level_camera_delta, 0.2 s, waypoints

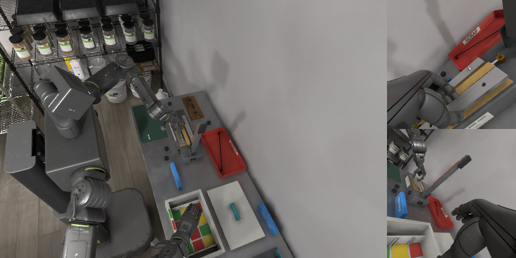R 42 937 267, 17 89 42, 34 -45 83, 81, tips 13 -11 103, 18 89 104, 3 89 105, -11 90 102, -24 88 86. L -15 1040 768, 4 100 1, -93 4 -37, 20, tips 12 -23 105, 20 -54 106, 5 -56 105, -8 -36 47, -18 -35 43. Base. Camera 1978, 5 80 59, 100 -7 0

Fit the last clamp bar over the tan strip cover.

R500500500t500500500i500500500m500500500r500500500l500500500 L500502500500500500485t502486497i498510497m500503499r500501500l501501501
